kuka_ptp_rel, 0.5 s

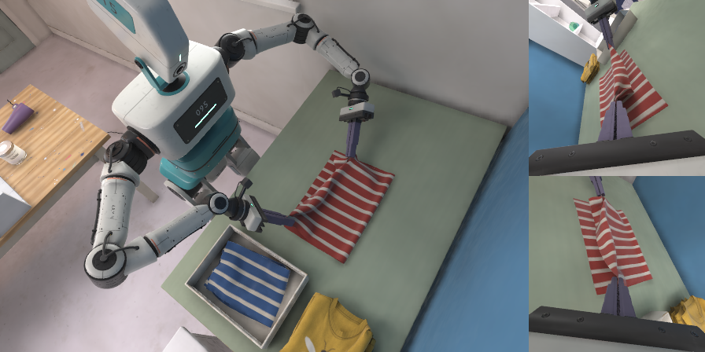R joints 97 50 -120 131 -150 44 38, 465 -83 66, 57 43 -70, 81 -42 40, 2. L joints 43 68 -60 89 142 -49 43, 510 232 66, 32 -84 -44, -71 10 -70, 2. Torso joints 300. Base. Camera 770 -321 1004, -43 30 -85, 80 57 -20

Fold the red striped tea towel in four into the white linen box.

R: PTP_REL {A1 -4.71, A2 -0.06, A3 1.23, A4 3.36, A5 -10.32, A6 6.78, A7 -3.65}
R: GRIP(0.0)
L: PTP_REL {A1 3.30, A2 -2.44, A3 0.36, A4 -3.01, A5 -5.96, A6 -8.10, A7 -8.12}
L: GRIP(0.0)
